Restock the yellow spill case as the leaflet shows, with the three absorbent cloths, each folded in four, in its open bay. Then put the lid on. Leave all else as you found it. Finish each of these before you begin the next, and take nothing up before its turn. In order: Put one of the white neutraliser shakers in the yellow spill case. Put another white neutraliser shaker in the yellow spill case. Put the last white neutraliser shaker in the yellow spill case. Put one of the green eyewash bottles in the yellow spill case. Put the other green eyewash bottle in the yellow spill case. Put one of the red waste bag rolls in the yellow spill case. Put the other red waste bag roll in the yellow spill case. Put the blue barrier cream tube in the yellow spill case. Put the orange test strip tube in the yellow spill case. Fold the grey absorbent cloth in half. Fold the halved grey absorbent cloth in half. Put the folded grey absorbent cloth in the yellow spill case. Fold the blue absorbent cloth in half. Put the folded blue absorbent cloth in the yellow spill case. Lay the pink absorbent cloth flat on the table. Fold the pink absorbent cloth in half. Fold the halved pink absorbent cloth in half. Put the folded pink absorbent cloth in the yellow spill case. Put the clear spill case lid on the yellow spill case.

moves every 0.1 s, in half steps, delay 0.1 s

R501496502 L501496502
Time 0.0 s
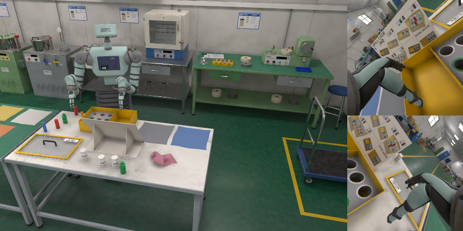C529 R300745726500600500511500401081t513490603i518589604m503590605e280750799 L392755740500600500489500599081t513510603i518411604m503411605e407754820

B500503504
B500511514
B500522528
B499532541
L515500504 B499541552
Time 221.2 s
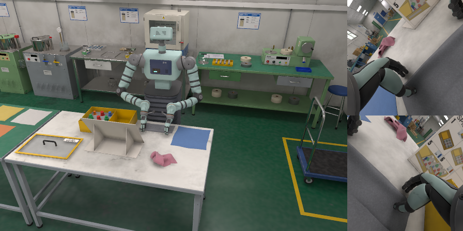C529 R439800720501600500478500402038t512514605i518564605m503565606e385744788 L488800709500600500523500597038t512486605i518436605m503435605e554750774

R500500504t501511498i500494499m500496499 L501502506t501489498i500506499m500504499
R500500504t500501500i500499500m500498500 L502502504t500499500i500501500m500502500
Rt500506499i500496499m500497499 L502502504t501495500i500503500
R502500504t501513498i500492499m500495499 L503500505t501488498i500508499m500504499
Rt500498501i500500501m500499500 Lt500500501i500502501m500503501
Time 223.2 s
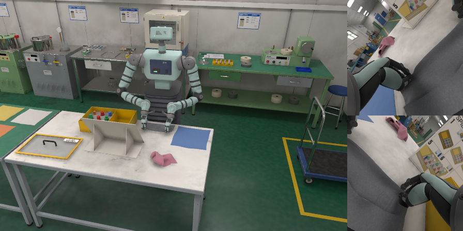C529 R440801724501600500478500402000t514539601i520547604m503546603e385745790 L489800713500600499522501597000t515461601i521453604m503454603e556751778

Ri498481491 L502504504t502478488
Rm501492497 Li497519491m500507497
hold
Rt503521488 L503504501t503478487i498520490m500508496
hold
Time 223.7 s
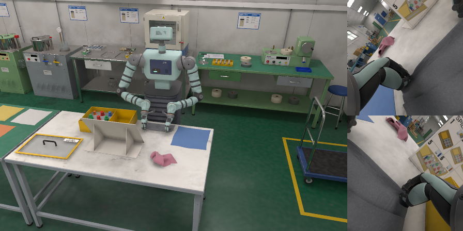C529 R440801724501600500478500402000t514539601i519547604m504546604e385745791 L489800713500600499523501597000t513460601i517452605m503454604e556751778

hold
Rt503522488
hold
R501498502i497481491m500491496 L503500501
R501492502 L504492503
R502480504 L503480505
R501466506t503522487i497480490 L501466506
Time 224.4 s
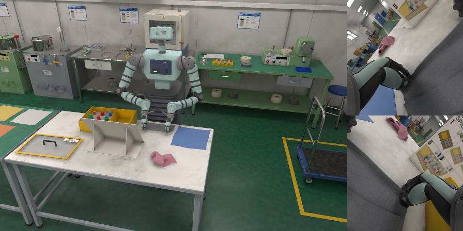C529 R440800724501600500478500402000t514539601i519548605m503546604e385745791 L489799713500600500522500597000t514461601i519453605m502454604e556751778

R501456511t503523487 L503456510
R502450513 L503450512
R503448512e499502503 L502448513
R503448512i497479490e501502502 L502448513
R502448514e505504506 L504448513
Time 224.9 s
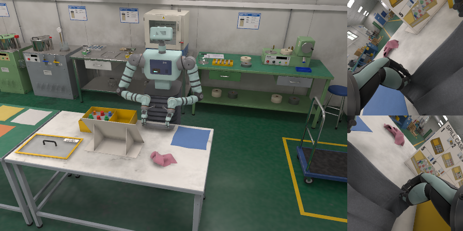C529 R441787727501600500478500402000t514539602i519548605m503546604e384746793 L490787716500600500522500597000t514461601i519453605m502454604e556752781

R502448514m501490495e508506507 L505448515
R505448515e512508507 L503448516e494502505
R504448518t503524486i497479489e515508508 L504450518e491502504
R505450520e518510509 L504450518
R506450522e522512509 L505450520
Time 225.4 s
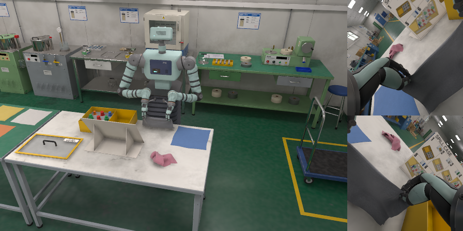C529 R442773731501600500478500402000t514539602i519548605m503546604e387748796 L491773720500600500523500597000t514461601i519453605m502454604e554753783

R505452520e527512509 L503452521
R504458518e527512509 L502456519
R505466515e526510508 L503466516
R503476512e520508506 L503476512
R502484508e512504503 L503484507
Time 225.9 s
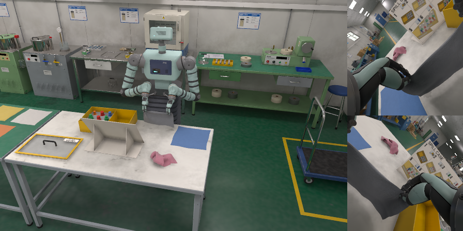C529 R443762735501600500478500402000t514539602i519548605m503546604e394751798 L492762725500600500523500597000t514461601i519453605m502454604e549754786

hold
L498496501
hold
hold
hold
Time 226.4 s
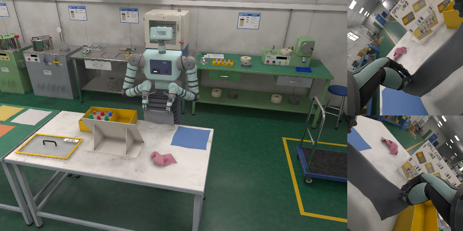C529 R443761736501600500478500402000t514539602i519548605m503546604e394751798 L492761725500600500522500597000t514461601i519453605m502454604e548754786

hold
hold
hold
hold
hold
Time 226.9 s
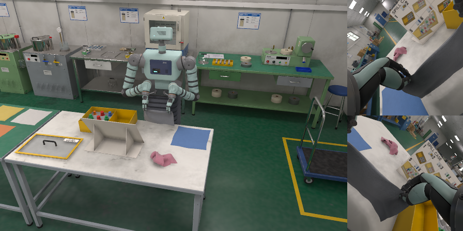C529 R443761736501600500478500402000t514539602i519548605m503546604e394751798 L492761725500600500522500597000t514461601i519453605m502454604e548754786

hold
hold
hold
hold
hold
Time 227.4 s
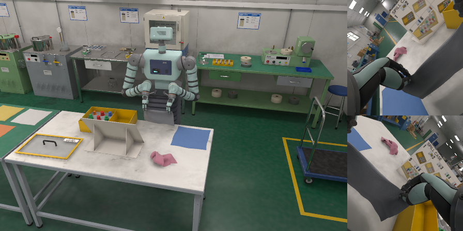C529 R443761736501600500478500402000t514539602i519548605m503546604e394751798 L492761725500600500522500597000t514461601i519453605m502454604e548754786

hold
hold
hold
hold
hold
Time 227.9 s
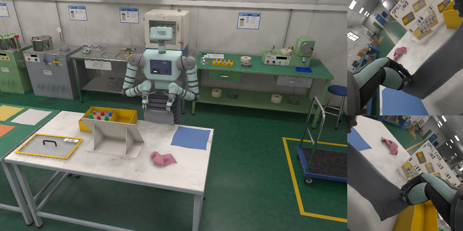C529 R443761736501600500478500402000t514539602i519548605m503546604e394751798 L492761725500600500522500597000t514461601i519453605m502454604e548754786

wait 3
R500504500 L501504502
R500512500 L500512500
R499520498 L498520496
R497526495 L499526494
R497530488 L497530490
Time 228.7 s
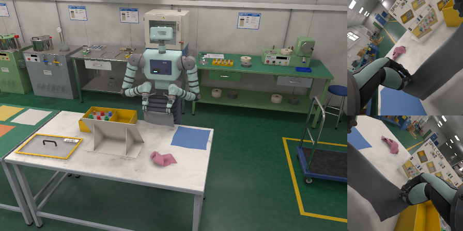C529 R443766735500600500478500402000t514539602i519548605m503546604e391750798 L491766724500600500522500597000t514461601i519453605m502454604e551754786

R497530484e480488485 L497530484
R495526480e481488483 L497526479
R493520477e487490482 L495522476
R492516470e490488478 L492518470
R492516466e491488476 L492516469
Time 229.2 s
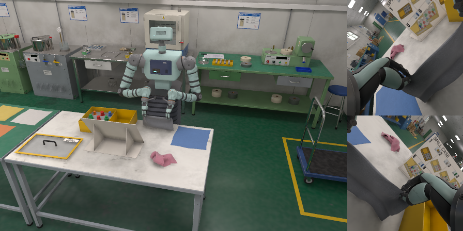C529 R441774728500600500478500402000t514539602i519548605m503546604e387747793 L490774718500600500522500597000t514461601i519453605m502454604e553753781

R491518467e491488477 L492516469
R492520469e492490479 L493520468
R493520472e493490481 L493522472
R493524477e495490485 L495524476
R494526478e498492486 L496526478
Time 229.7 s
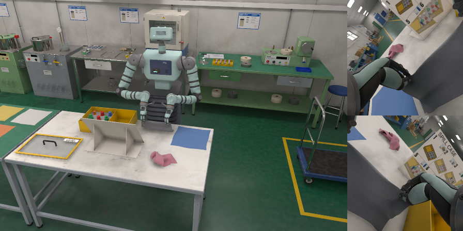C529 R439780720500600500478500402000t514539602i519548605m503546604e385744788 L488780709500600500522500597000t514461601i519453605m502454604e552751774

R494528478e499494485 L493528477
R493528477500500500500e500494482 L493528477500500500500
R494526474504500498500e503492479 L495526476504500500500
R494524474510500497500e506490475 L493524472511500499500
R493524472516500497500 L493524472516500497500
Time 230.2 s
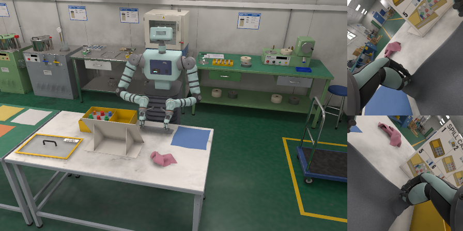C529 R438789712501600504478504403000t514539602i519548605m503546604e385742782 L486789701501600504522495597000t514461601i519453605m502454604e550750768

R492524470520500495500 L493526472520500495500
R492522470520500495500 L492524470520500495500
R494520474518500496500 L494520474516500497500
R494518478513500496500 L494516478514500498500
R495512485510500497500 L497510484512500497500
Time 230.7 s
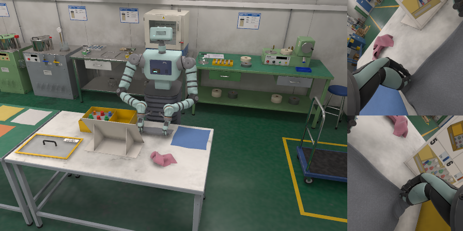C529 R436796705505597522478522405000t514539602i519548605m503546604e389739774 L485796694505597522522478595000t514460601i519453605m502454604e542746758

R497506490508500498500 L497506490507500497500
hold
hold
hold
hold
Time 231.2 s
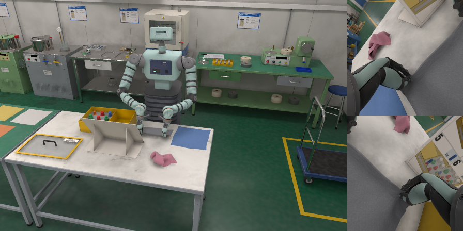C529 R436797704506597525479526406000t514539602i519548605m503546604e390738772 L484797693506597525522474594000t514460601i519453605m502454604e540745755

hold
R500498500 L503498501
hold
hold
hold
R497496495t503521488i497481491m501491496 L497496495t503480489i497518491m502507497
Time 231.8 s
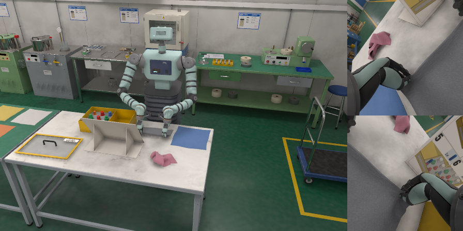C529 R436797703506597525479526406000t514539602i519548605m503546604e391738772 L484797693506597525522474594000t514460601i519453605m502454604e540745756

R496496487t501510495i498489495m500496498 L497496488t501492496i498510496m501502499
R497496484t499491501i498503499m500506500 L497496484t499511502i498496500m501492501
R496494487t499490503i498502500m500504501 L497492484t498511503i498497500m500496501
R497488490t499482503i498508500m500510501 L497488488t499518503i499491500m500490501
R498482492t499489502i499505500m500505501 L498484492t500510502i500495501m500497501
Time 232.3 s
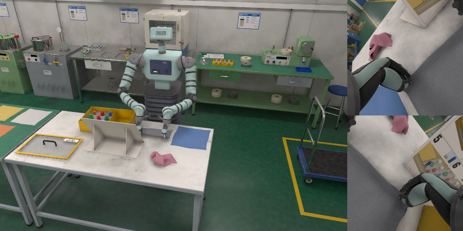C529 R434796699506597525479526406008t513530604i518551605m503551605e391736769 L483796688506597525522474594009t513471604i518449605m503448605e538743752

R499480494t500490500i500508500m500508500 L499480494t500510500i500492500m500493500
R498480496t500499500i500501500m500501500 L498480496t500502500i500498500m500498500
R499480498t500495500i501506500m500506500 L499480498t500506500i500494500m500493500
R500480500t500498500i500502500m500502500 L500480500t500502500i500498500m500498500
R500480500t500492500i500508500m500508500 L500480500t500507500i500493500m500493500
